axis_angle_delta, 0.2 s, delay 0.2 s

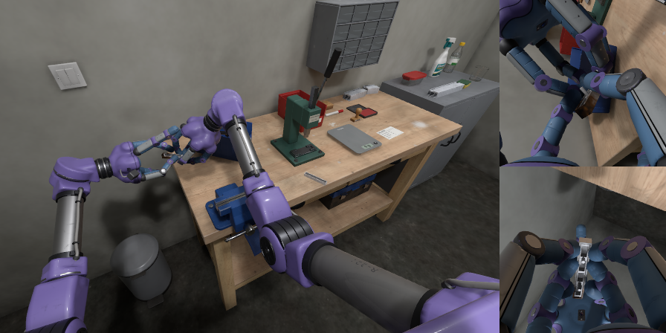R 777 7 159, 30 58 -76, -90 43 -2, 13, tips 0 -16 176, 15 6 176, 2 17 176, -15 -5 175. L 759 43 187, 33 -92 -20, -86 -20 -48, 12, tips 0 16 179, 144 0 159, 0 -16 178, -144 0 160. Camera 101 -25 658, 72 -23 -65, -30 -95 0

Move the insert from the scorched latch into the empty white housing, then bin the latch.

right position: 0.0 0.0 0.0; gripper: 0.0; thumb: 0.2 2.5 -1.7; index: -2.7 -2.4 -2.0; middle: -1.8 -2.9 -2.2; ring: 2.6 2.2 -1.9
left position: 0.0 0.0 0.0; gripper: 0.3; thumb: 0.0 -0.5 0.0; index: 0.2 0.0 -0.2; middle: 0.0 0.4 0.1; ring: -0.2 0.0 -0.2
